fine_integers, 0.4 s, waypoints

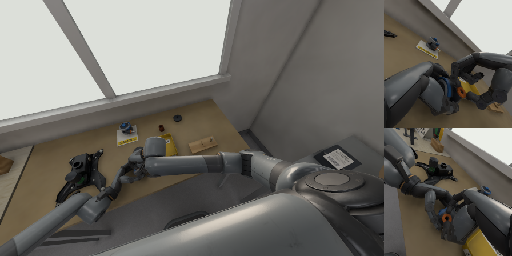R 404 154 70, -19 12 -97, 69 72 -5, 9, tips 17 28 108, 25 62 109, 6 45 68, -13 41 61. L 421 163 40, 19 -94 -27, -97 -22 7, 51, tips 17 -9 123, 27 -86 124, 6 -67 125, -15 -72 121. Base. Camera 123 -20 664, 60 -17 -78, -27 -96 0
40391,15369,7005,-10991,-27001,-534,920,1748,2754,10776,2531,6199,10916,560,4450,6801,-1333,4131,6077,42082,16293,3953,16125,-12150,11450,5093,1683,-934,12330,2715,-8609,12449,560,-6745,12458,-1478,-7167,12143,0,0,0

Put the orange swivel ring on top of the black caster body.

40391,15369,7005,-10990,-26999,-533,1843,1744,2174,10755,2636,6946,10915,560,4400,7201,-1335,4031,6379,42079,16272,3755,16134,-12024,11376,3647,1857,-3615,11887,2713,-7300,12370,560,-5909,12222,-1578,-7117,12142,-3,0,0
